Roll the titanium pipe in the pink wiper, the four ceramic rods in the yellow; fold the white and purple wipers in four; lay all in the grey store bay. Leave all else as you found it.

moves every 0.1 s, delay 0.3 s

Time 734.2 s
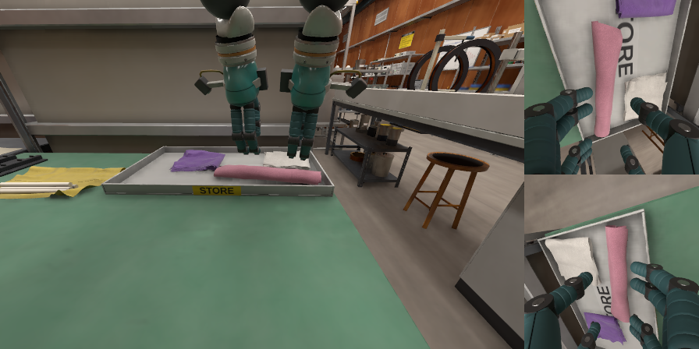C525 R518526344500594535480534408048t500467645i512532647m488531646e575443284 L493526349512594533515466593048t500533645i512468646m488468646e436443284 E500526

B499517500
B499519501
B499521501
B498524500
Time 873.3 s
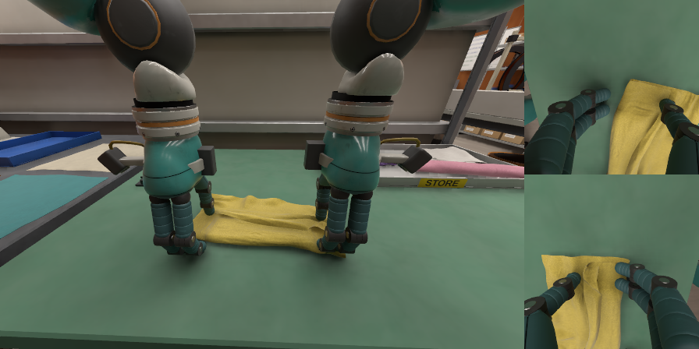C526 R525547298500600501495501400043t500451646i512513648m488511647e590457279 L476549297500600500506500600064t500571646i512490647m488490647e420446280 E500526

hold
R500500500
R500500500 L500500500
Rt500504500i500503500m500503500 Lt500499500i500496500m500496500
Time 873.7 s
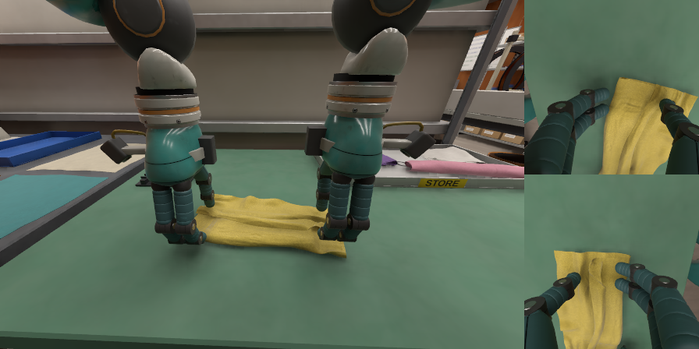C526 R525543299500600501495501400044t500451646i512513648m488511647e590455278 L476546300500600501505499600065t500571646i512489647m488490647e419445279 E500526

R498500502501500500500t500514500i500520499m500522499 L503499502501500500500t500480500i500478499m500477500
R495500504502500500500m500521499 L507499504502501499500t500477500m500478500
R491499506502500501500 L511497508503502499500t500479499
R487499509503501501500 L515496511503503499500t500485499
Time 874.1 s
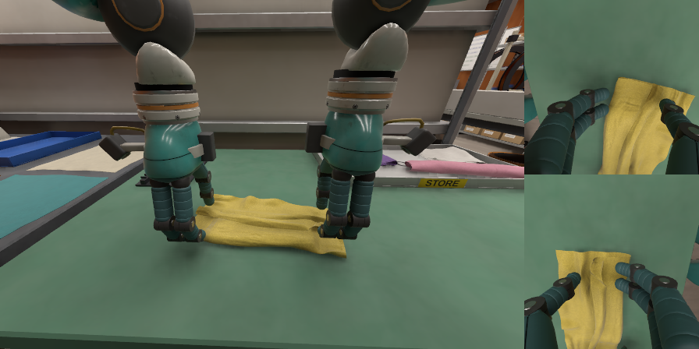C526 R525543299500600501495501400044t500452646i512513648m488512648e591455278 L476545300500600501506499600065t500571646i512489647m488489647e419445279 E500526

R486498510504501501500 L517496512504503499500t500487500i500497500
R486498510504501501500 L517496512504503498500t500488500
R486498510505501501500 L517495512504502498500t500497500i500503500m500504499
R486498510505501501500 L518495511504502498500t500490498i500510498m500510498
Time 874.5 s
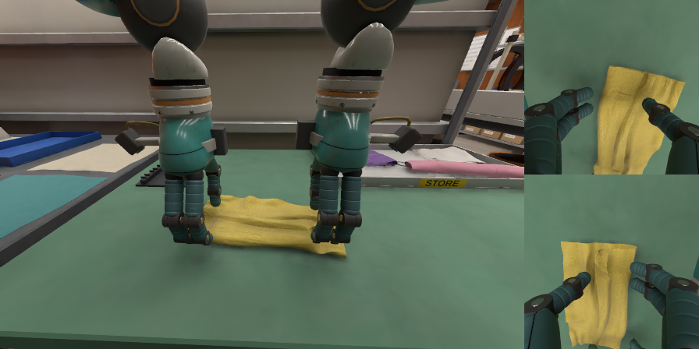C526 R521542302499600505494505400050t500465646i512532647m488532647e588455279 L480544303502600504508495600061t500546645i512468646m488468647e422445280 E500526

R488499508 L515496510504503499500t500496500i500502500m500502500
R491499507502500500500 L511497508503502499500t500498500i500496500m500496500
R495500504502500500500 L506499504m500494501
L502500501
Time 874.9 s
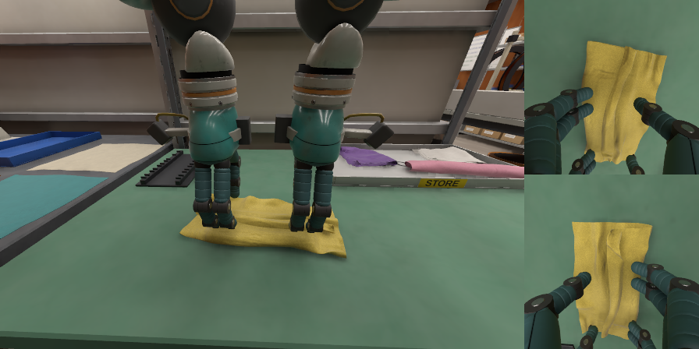C526 R515541306498599512493512401050t500465646i512533647m488533647e583455281 L488542309504599510512489599049t500536645i512471646m488471646e427445281 E500526

hold
hold
hold
hold
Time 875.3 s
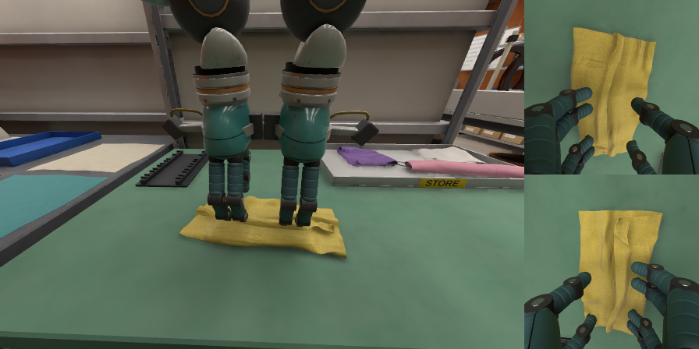C526 R512541308498599514492514401050t500465646i512533647m488533647e581455282 L491541311505599513513486598049t500534645i512467646m488468647e429445281 E500526

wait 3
L499501500
R500502500 L499503499
R500505501 L500505498
R500506501 L500506498
R500505502 L500505501
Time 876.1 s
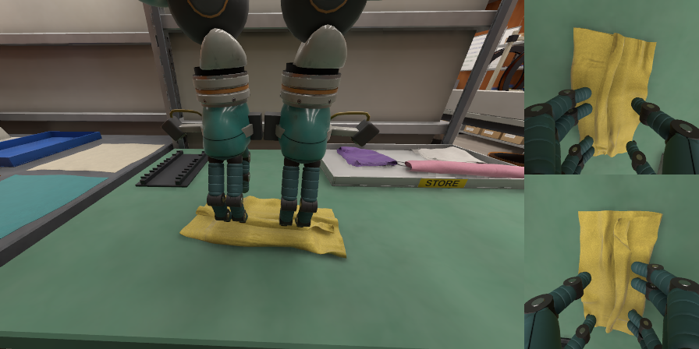C526 R512541308498599514492514401050t500465646i512533647m488533647e581455282 L491541311506599513513486598050t500534645i512467646m488467647e429445281 E500526

R500504504 L500504503
R500504505 L501504504
R500503505 L501503505
R500502505 L501502505
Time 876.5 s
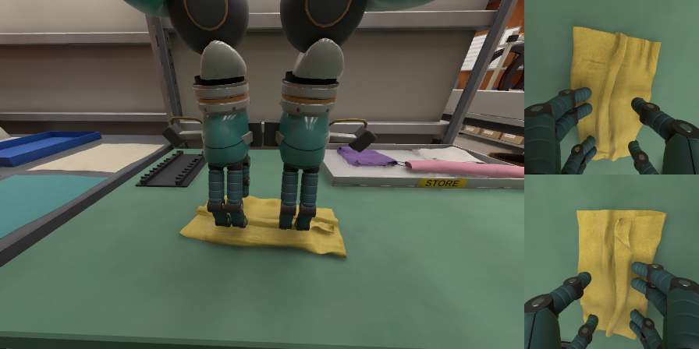C526 R512543309498599514492514401050t500465646i512533647m488533647e580456282 L491543311506599513513486598050t500534645i512467646m488467647e429446282 E500526

R500501505 L500501505
R501500505 L500501506
R501500506 L501500506
R501501506 L502500505
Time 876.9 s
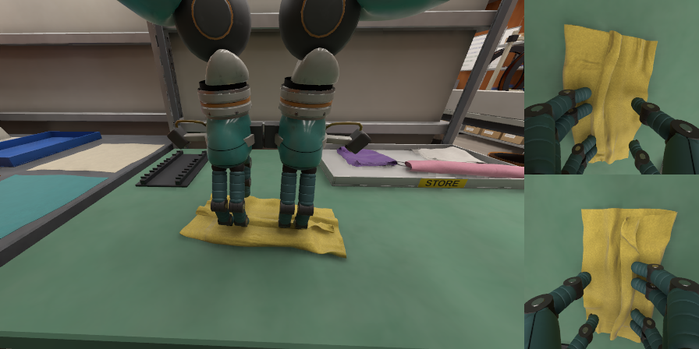C526 R512544312498599514492514401050t500465646i512533647m488533647e580458282 L491544313505599513513486598050t500534645i512467646m488467647e430448282 E500526

R500501505 L501501505
R500501505 L501502505
R500502505e498499500 L501502505
R501503505e497499500 L501502505
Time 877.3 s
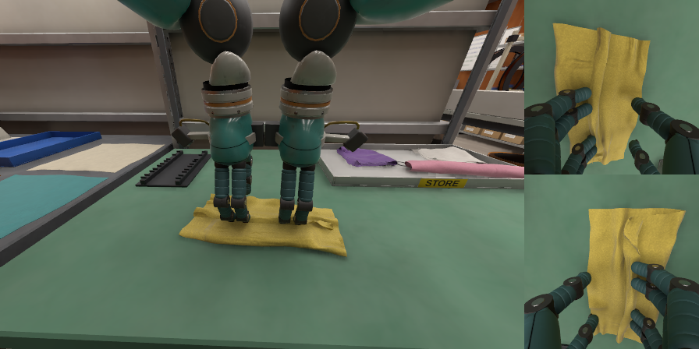C526 R513544314498599514492514401051t500465646i512533647m488533647e580458282 L491545315505599513513486598050t500534645i512467646m488467647e430449283 E500526

R500503505 L501502505
R500503505 L501503505
R500503505 L501503505
R500502505 L501503505
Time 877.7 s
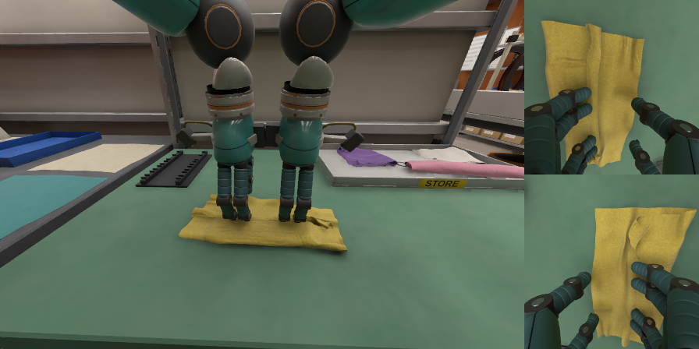C526 R513545316498599514492514401050t500465646i512532647m488533647e578459283 L492546318505599513513486598050t500534645i512467646m488467647e431450283 E500526

R501502505 L501502505
R501501506 L501501505
R500501506 L501501505
R500501506 L500501506
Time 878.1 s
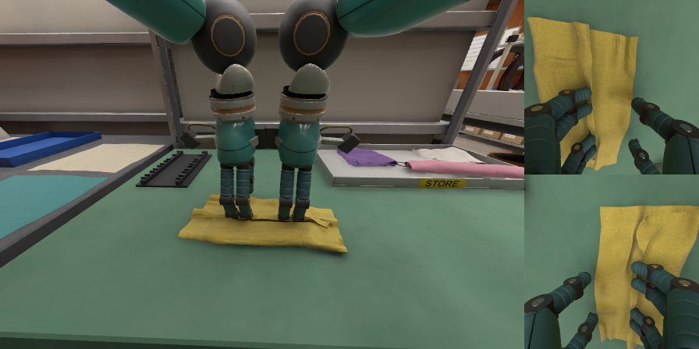C526 R513546318498599514492514401050t500465646i512532647m488533647e578460283 L492547320505599513513486598050t500534645i512467646m488467647e432452283 E500526

R501501505 L500501506
R501500505 L501500506
R500500506 L501500505
R500500506 L501500505
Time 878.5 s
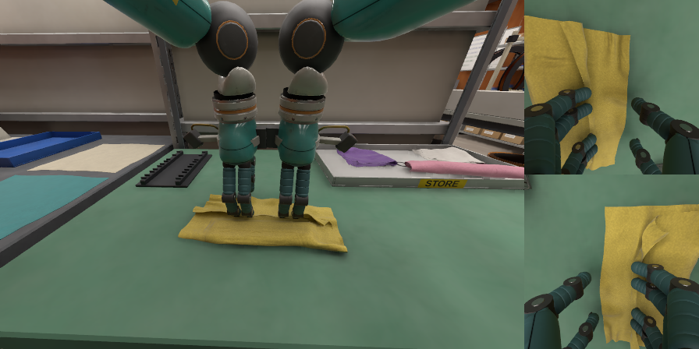C526 R513547321498599514492514401050t500465646i512532647m488533647e577461283 L492547322505599513513486598050t500534645i512467646m488467647e433453284 E500526

R500500505 L501500505
R500500503 L501500504
hold
L500500500
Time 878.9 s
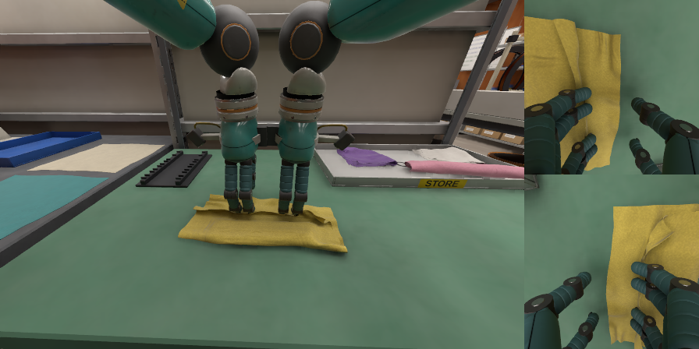C526 R513547323498599514492514401050t500465646i512532647m488533647e577461283 L493547325505599513513486598050t500534645i512467646m488467647e434455284 E500526

hold
hold
hold
hold
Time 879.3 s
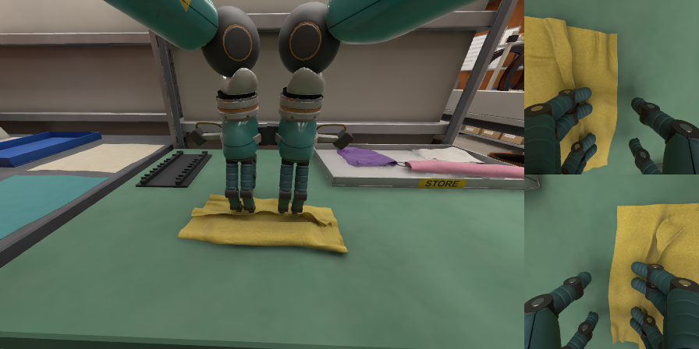C526 R513547324498599514492514401050t500465646i512532647m488533647e576462283 L493547325505599513513486598050t500534645i512467646m488467647e434455284 E500526

hold
hold
hold
hold
